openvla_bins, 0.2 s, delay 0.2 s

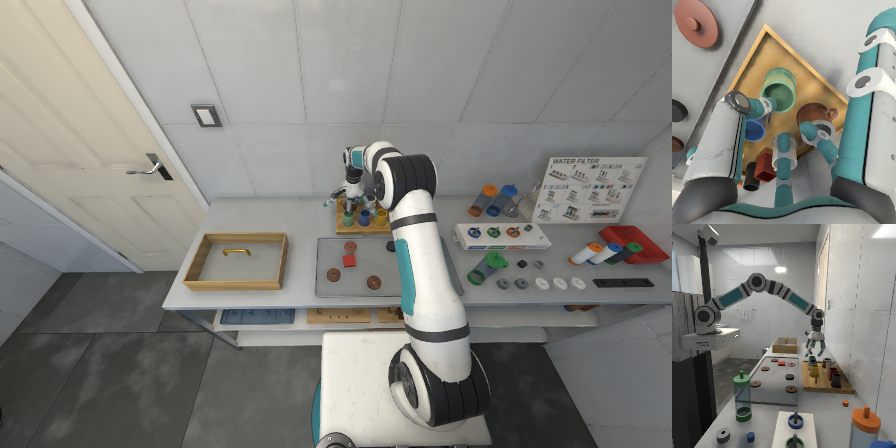R 68 -81 998, 0 63 77, 26 -75 61, 42, tips 0 -28 147, 110 -36 132, 17 24 147, -17 24 147, -113 -37 129. Base. Camera 820, 0 -64 -77

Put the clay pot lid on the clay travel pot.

127 158 109 128 128 128 40 128 131 126 128 128 128 126 126 127 130 126 126 128 128 128 128 128 128
